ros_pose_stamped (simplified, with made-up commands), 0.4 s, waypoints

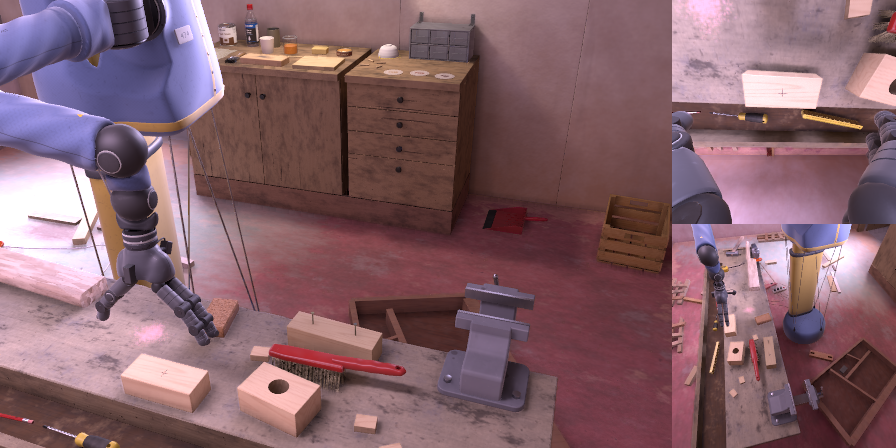R 394 -832 1027, 4 -14 -99, 99 -14 6, 152, tips 0 -119 156, 15 118 160, -15 118 160. Camera 961 -1671 1775, -21 85 -49, 97 22 -3
pose: {position: {x: 0.3938, y: -0.8323, z: 1.0270}, orientation: {x: 0.753, y: 0.654, z: -0.030, w: 0.065}}
gripper: {position: 0.1523}
thumb: {thumb_x: 0.0000, thumb_y: -0.1192, thumb_z: 0.1562}
index: {index_x: 0.0152, index_y: 0.1184, index_z: 0.1601}
middle: {middle_x: -0.0152, middle_y: 0.1184, middle_z: 0.1601}

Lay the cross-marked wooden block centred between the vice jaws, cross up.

pose: {position: {x: 0.3941, y: -0.8324, z: 0.9673}, orientation: {x: 0.753, y: 0.654, z: -0.024, w: 0.067}}
gripper: {position: 0.1522}
thumb: {thumb_x: 0.0000, thumb_y: -0.1006, thumb_z: 0.1712}
index: {index_x: 0.0152, index_y: 0.1007, index_z: 0.1720}
middle: {middle_x: -0.0152, middle_y: 0.1007, middle_z: 0.1720}
